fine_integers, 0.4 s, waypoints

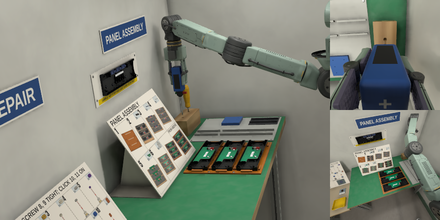R 874 -66 236, 0 2 -100, 100 7 0, 42. Base. Camera -59 1842 694, 45 -85 -27, -89 -44 -13
87368,-6591,23569,-21339,-22945,-219,4150,0,0,0

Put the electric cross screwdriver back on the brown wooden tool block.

87430,-6512,23269,-21439,-22853,-219,3186,6,8,-1
